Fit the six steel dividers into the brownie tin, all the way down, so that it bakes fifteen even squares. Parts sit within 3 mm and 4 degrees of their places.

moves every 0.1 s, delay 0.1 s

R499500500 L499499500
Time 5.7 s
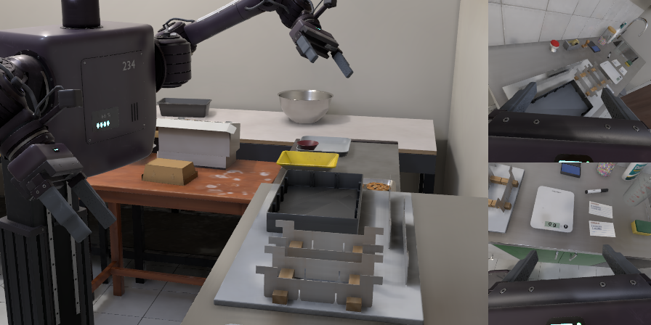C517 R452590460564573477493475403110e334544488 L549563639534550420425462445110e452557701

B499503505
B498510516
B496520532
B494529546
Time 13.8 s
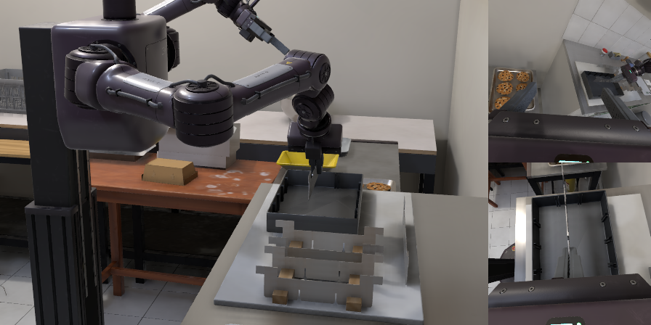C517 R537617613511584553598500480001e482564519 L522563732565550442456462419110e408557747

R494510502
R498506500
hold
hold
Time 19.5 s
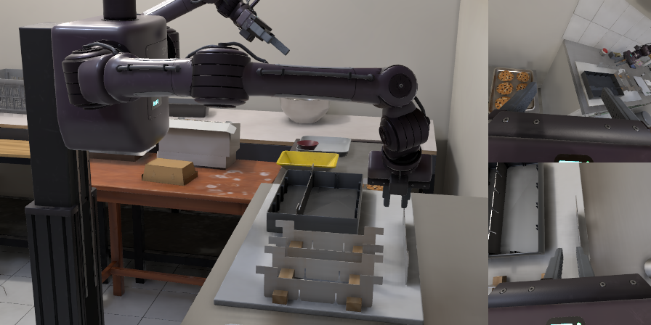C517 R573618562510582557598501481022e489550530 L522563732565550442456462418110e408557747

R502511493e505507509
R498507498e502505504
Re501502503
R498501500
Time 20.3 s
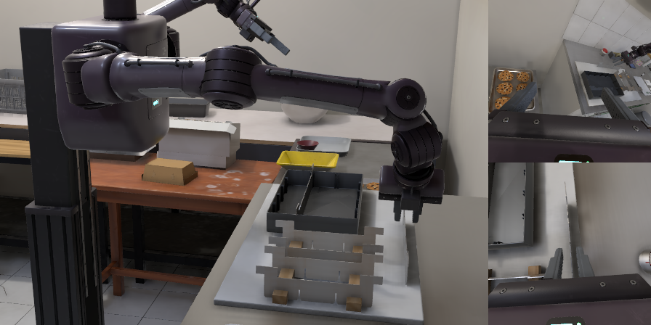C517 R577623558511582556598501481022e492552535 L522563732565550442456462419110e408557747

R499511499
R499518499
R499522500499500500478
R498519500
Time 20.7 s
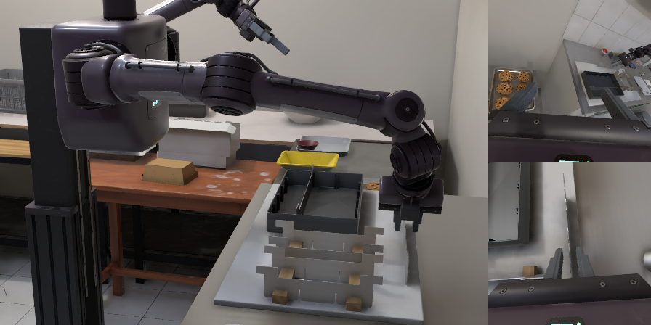C517 R577628557511582556598500481022e493554535 L522563732565550442456462419110e408557747

R498513500
R498506499
hold
hold
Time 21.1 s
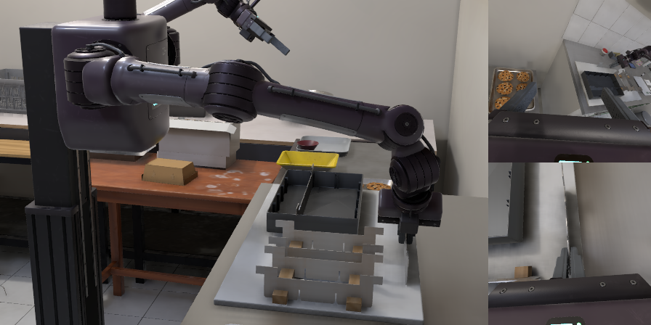C517 R577634557511582556598500481001e493558536 L522563732565550442456462419110e408557747

R498500500
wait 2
R498493500
R498485500
R498473500
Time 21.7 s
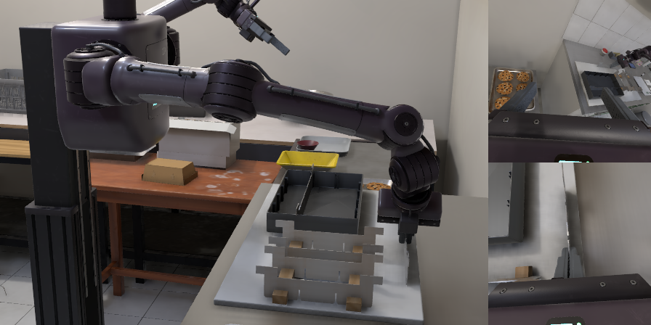C517 R577634558511582556598500481001e493557535 L522563732565550442456462419110e408557747

R496465503e498484497
R490466513e493485489
R483471525
R478481535
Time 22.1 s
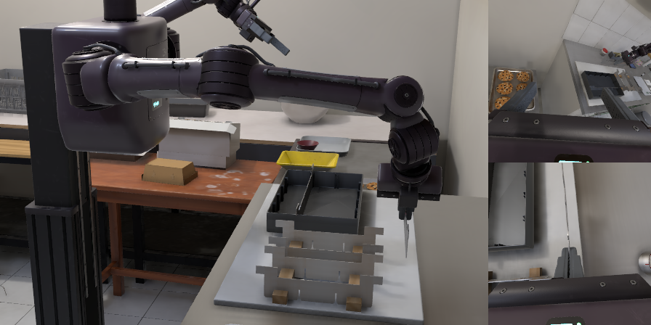C517 R575621560511582555598500480001e490550531 L522563732565550442456462419110e408557747

R475491542500500500500
R474497545
R475498546500500500500
R474499546
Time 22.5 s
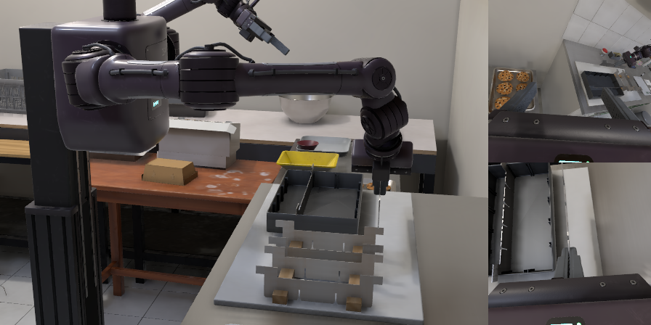C517 R566616578512583555598499480001e483551522 L522563732565550442456462419110e408557747

R474499546500500500500
R474499545
R475500542
R480503535500500501500
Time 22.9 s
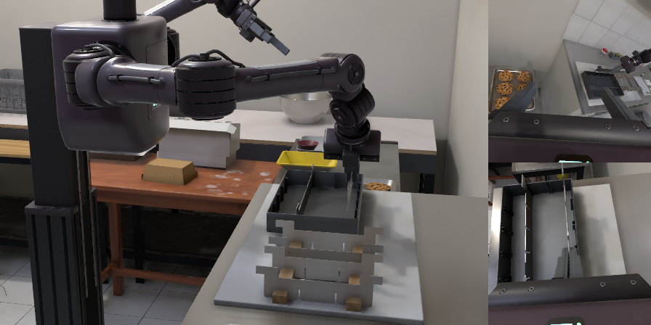C517 R555616599512583554598499480001e483554521 L522563732564550442456462419110e408557747

R484508527
R490510515500499500500
R496509504
R498505499
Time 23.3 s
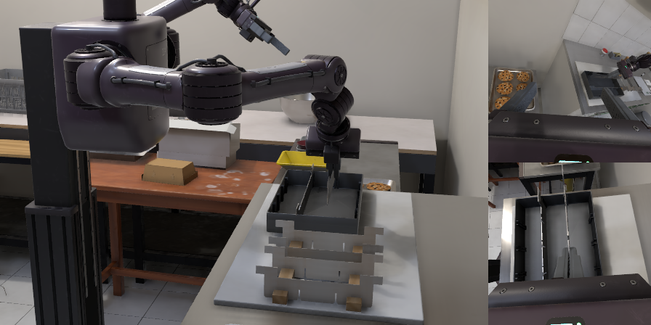C517 R548619612511584554598500480001e485556523 L522563732564550442456462419110e408557747

hold
hold
R499499499
hold
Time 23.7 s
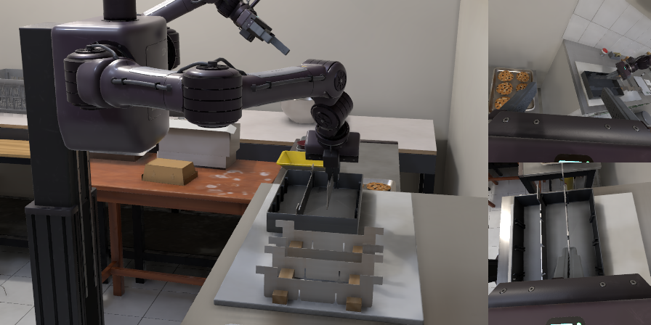C517 R548621612511584554598500481001e485557523 L522563732565550442456462419110e408557747

R499501499
R499504499499501500500
R499505499
R498504500
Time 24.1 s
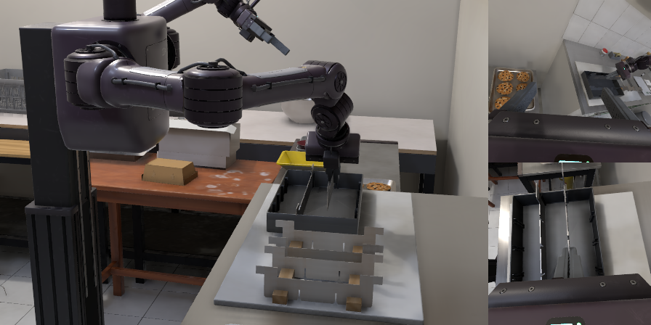C517 R548622612511584553598500480001e485557523 L522563732565550442456462419110e408557747

R499503501
R499502501
R499502501
R499503500501500500500
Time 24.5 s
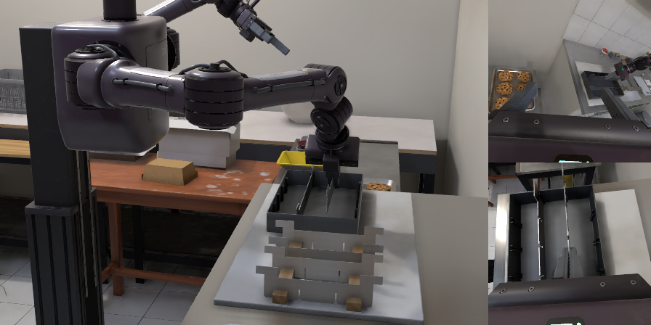C517 R548624612511584553598500480001e486558524 L522563732565550442456462419110e408557747

R499503499502500499500
R499504499502500499500
R499503499
R499504498501500500500
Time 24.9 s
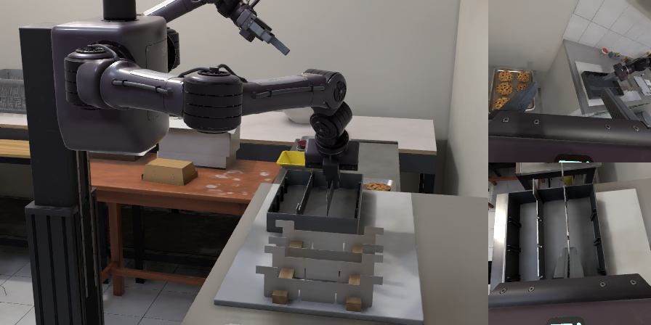C517 R548626612512583555598500480001e485560523 L522563732565550442456462419110e408557747

R499504498
R498505498
R498504499
R499504499
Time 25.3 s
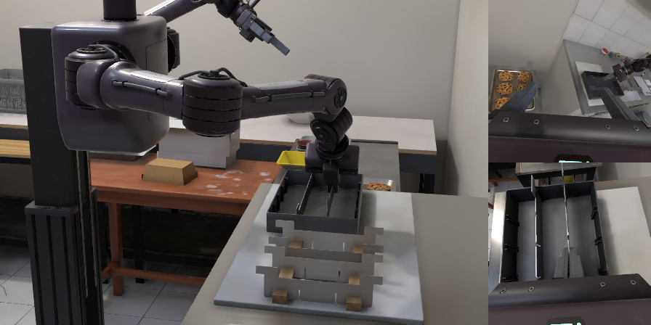C517 R548628612511582555598500480001e485561523 L522563732565550442456462419110e408557747

R499504499
R499505499
R499505499
R499504499
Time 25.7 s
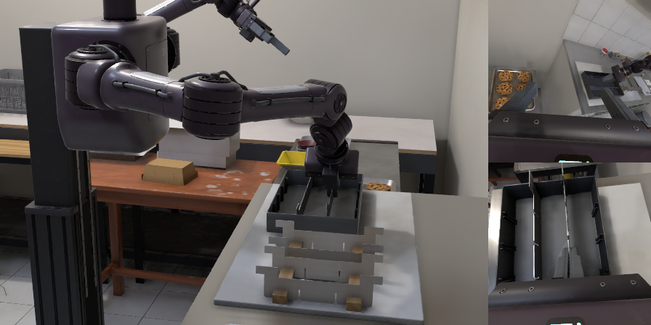C517 R548630612511583555598500480001e485562523 L522563732565550442456462419110e408557747

R499504499
R499505499
R498505499
R498504499500500500521
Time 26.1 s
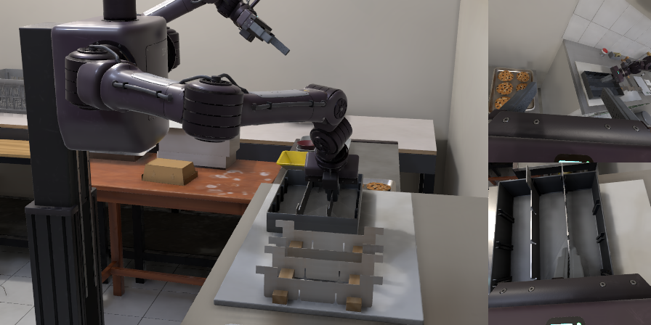C517 R548633612511582555598500480001e485563523 L522563732565550442456462419110e408557747

R499501499
R499500499500500500500
hold
hold
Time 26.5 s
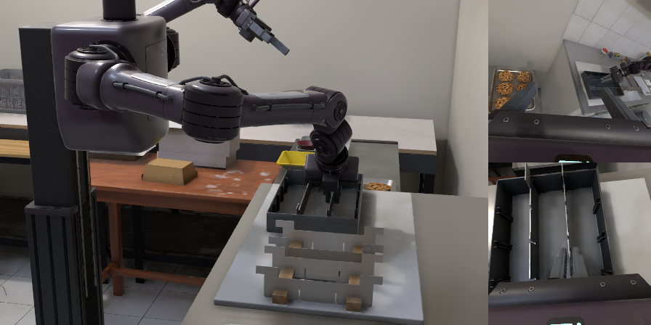C517 R548634612511582556598500480016e485564523 L522563732565550442456462419110e408557747

R498498499
hold
hold
hold
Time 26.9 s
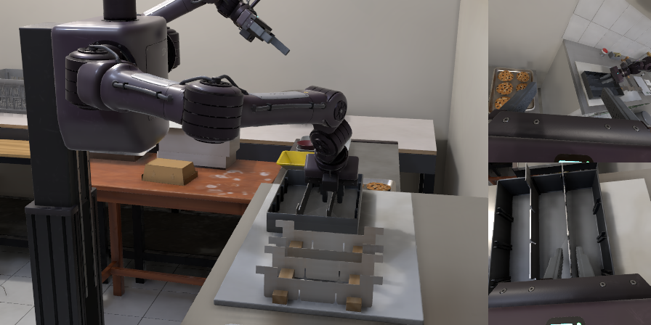C517 R548633612511582556598500480022e485564523 L522563732565550442456462419110e408557747

R499493499
R499485499
R498473497500502500500
R498466493500504500500
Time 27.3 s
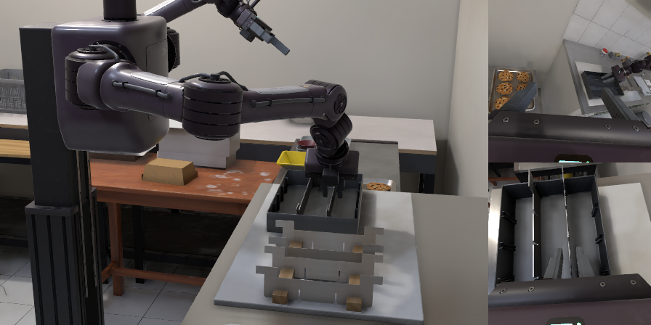C517 R548629612512582555598500480022e485562523 L522563732565550442456462419110e408557747

R498470488500509500500
R497481483500515500500
R498489480500518500500
R498493478500518500500
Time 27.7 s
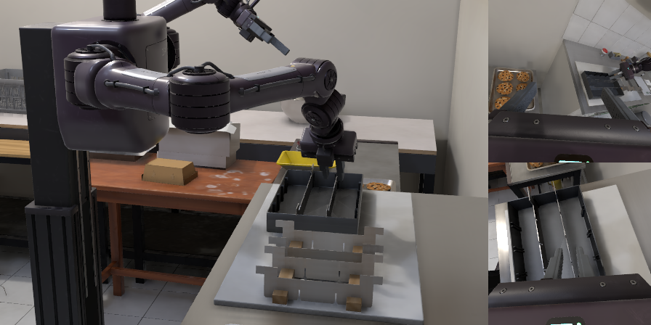C517 R547618606521583552593500463022e480558518 L522563732565550442456462419110e408557747

R497497478500518500500
R497499478500518500500
R497499478500518500500
R497499477500518500500
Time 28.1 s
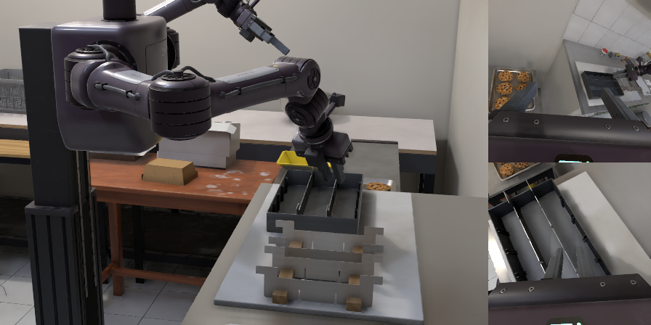C517 R547617596535583544579500438022e473559511 L522563732565550442456462419110e408557747

R497500477500518501500
R496500477500518501500
R496499477500518500500
R497499477500519500500
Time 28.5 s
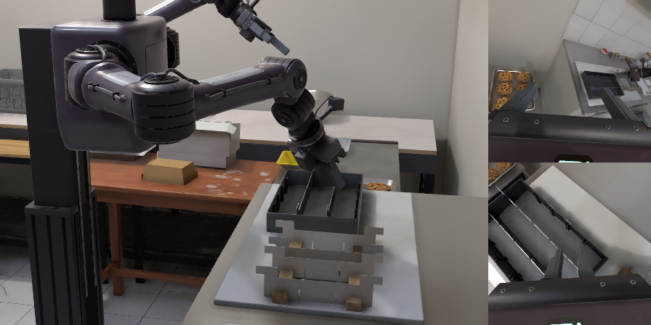C517 R546617586545583533559501419022e467559507 L522563732565550442456462419110e408557747

R496500477500518500500e492496496
R496500477500518500500
R496500476500518500500
R496500476499518500500
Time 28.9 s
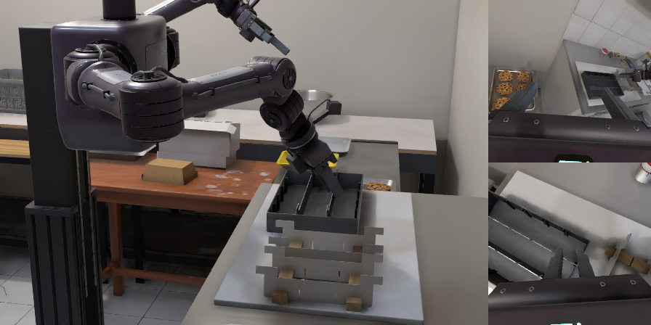C517 R545617576553583519533501406022e463558504 L522563732564550442456462419110e408557747

R496500476499518500500
R495500477500518500500
R495501477500518500500
R495502476500518500500
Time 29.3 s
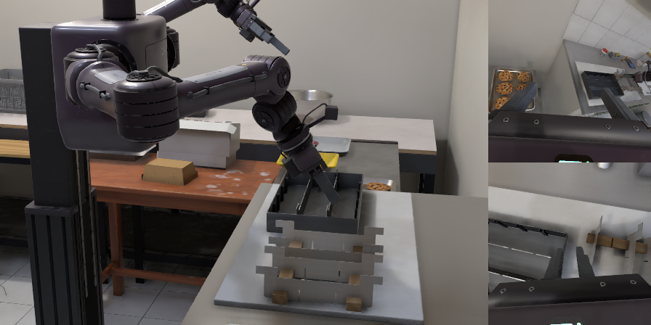C517 R543617566556583504506501400022e461558503 L522563732565550442456462419110e408557747

R495505475500518501500
R494509476500516501500
R496513484499509500500
R498513492499503500500
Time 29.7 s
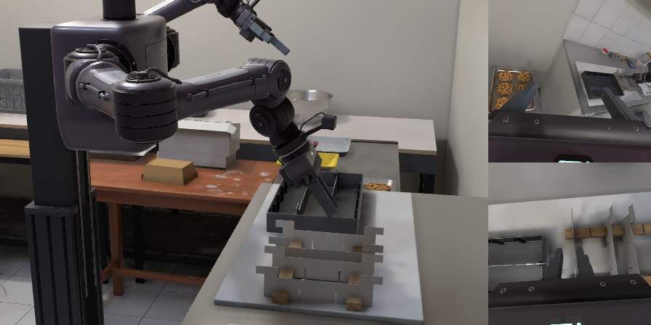C517 R541620556554583490481501402022e461558503 L522563732565550442456462419110e408557747

R498507497500501500500
R498502499
hold
hold
hold
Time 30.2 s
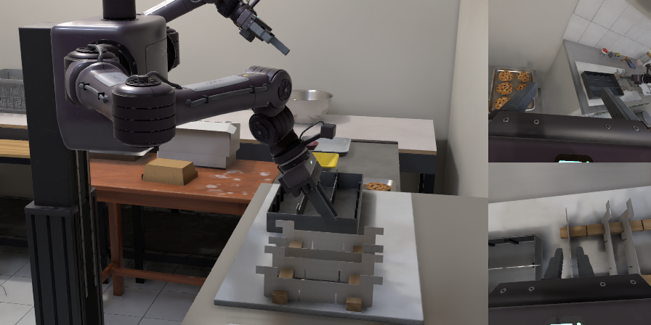C517 R541623555554583489480500402022e460560503 L522563732565550442456462419110e408557747

hold
R500505500
R500511499500499500500
R499518499
R499522499500500500478e500506500
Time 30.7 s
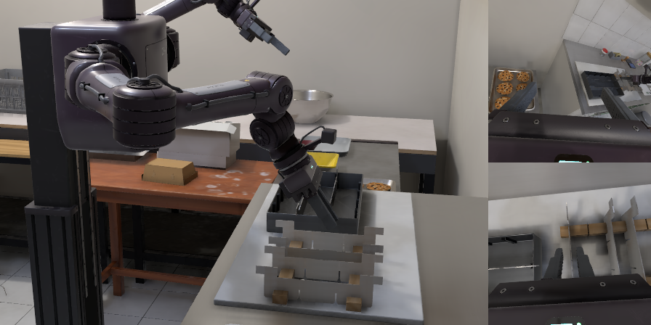C517 R541626555554583489480500402022e461561503 L522563732565550442456462419110e408557747

R499519499e500505499
R499514499e500504499
R498507499
hold
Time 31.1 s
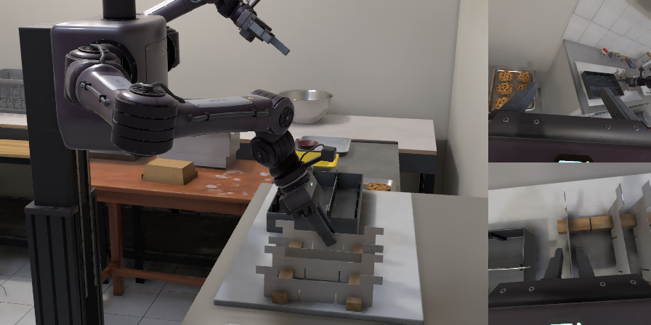C517 R542634555554584489480500402022e460563503 L522563732565550442456462419110e408557747

hold
hold
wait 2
R499492500
R499484500
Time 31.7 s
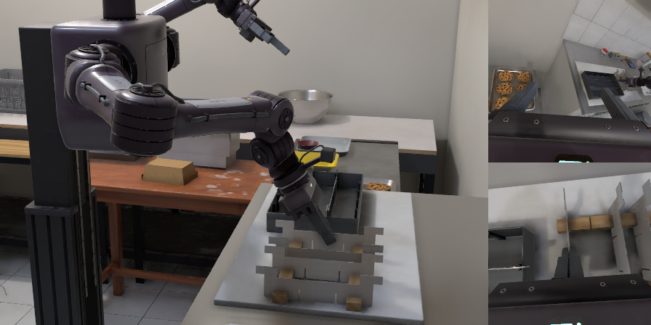C517 R541634555554584489480500402001e460563503 L522563732565550442456462419110e408557747

R499473501
R499464506
R501465519e520476512
R501472533e530465520 Le501499500
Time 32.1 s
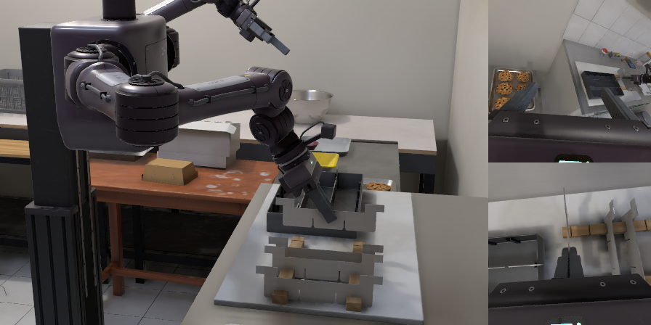C517 R541622557554583490481500402001e461560503 L522563732565550442456462418110e408557747

R502483545500500501500e538464530
R502493552e541463540
R502499554500500501500e539464548
R502498554500500501500e533464553
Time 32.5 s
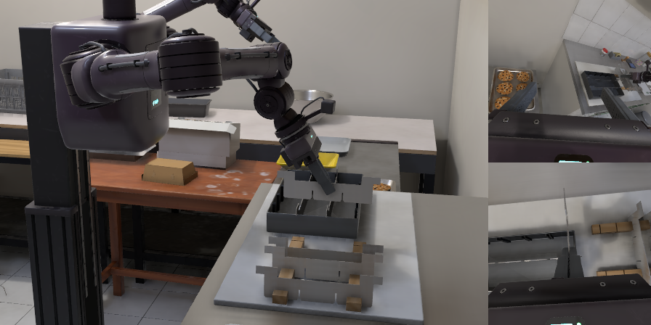C517 R543616578553584490481500402001e477544516 L522563732564550442456462419110e408556747

R501499554e527465557
R501499554500500501500e521470560
R502499554e518483557
R502499554501499501500e515494553
